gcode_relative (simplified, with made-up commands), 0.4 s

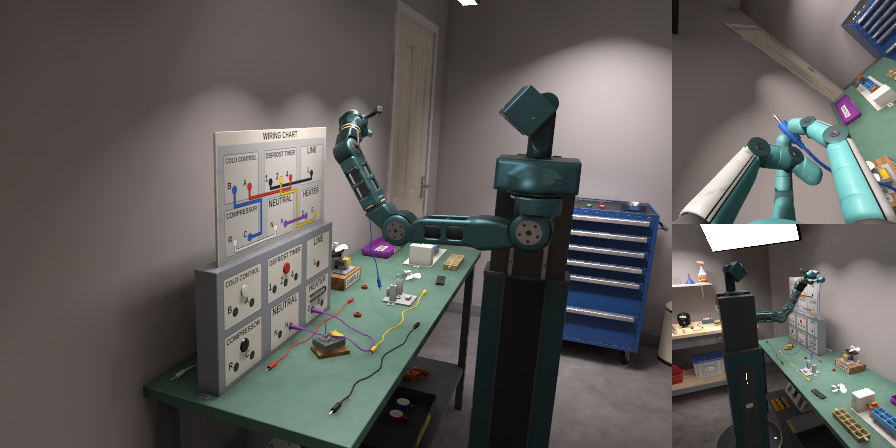R -168 -559 1452, -98 -19 -2, 1 6 -100, 20, tips 0 30 107, 12 7 152, -10 6 148. Base. Camera 1464 16 1504, -91 -36 -21, -37 93 3

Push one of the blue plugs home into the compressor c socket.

G91 G1 X5.9 Y17.9 Z10.3 A0.0 B0.0 C-3.6 S4.7
